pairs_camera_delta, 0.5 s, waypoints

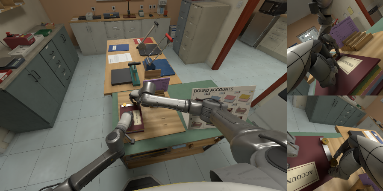R -64 59 834, 0 67 74, -78 -47 42, 20, tips 14 26 134, 16 76 135, 7 47 80, -11 44 71. L -80 156 763, 14 13 98, -20 97 -10, 0, tips 22 -48 87, 19 -52 134, 7 -47 80, -11 -43 71. Base. Head -10 48. Camera 1603, 0 -67 -74

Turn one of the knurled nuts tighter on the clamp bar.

R: position x=-1 y=+0 z=+0 rotation rx=-0.1 ry=+0.0 rz=+0.1 grip=-20 thumb thumb_x=+1 thumb_y=+10 thumb_z=-1 index index_x=+1 index_y=-10 index_z=-1 middle middle_x=+0 middle_y=+0 middle_z=+0 ring ring_x=+0 ring_y=+0 ring_z=+0 | L: position x=+0 y=+0 z=+0 thumb thumb_x=+0 thumb_y=+0 thumb_z=+0 index index_x=+0 index_y=-1 index_z=+0 middle middle_x=+0 middle_y=+0 middle_z=+0 ring ring_x=+0 ring_y=+0 ring_z=+0 | head pan=-0.1 tilt=+0.0
